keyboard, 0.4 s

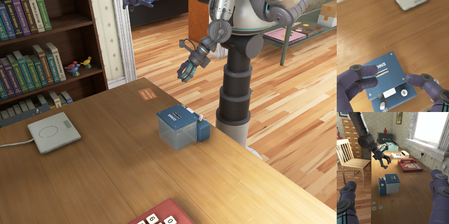R -120 259 1023, 36 7 -93, -92 -16 -37, 83, tips 0 -50 96, 8 49 97, -8 49 97. L 12 393 723, -67 72 -19, -11 16 98, 28, tips 0 19 83, 8 -20 84, -8 -20 84. Camera 590, -3 58 82, 100 5 0

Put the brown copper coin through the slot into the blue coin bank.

L> a38 f54 w34 i4 e8 l14 thumb 0 -2 0 index 0 1 -1 middle 0 1 -1
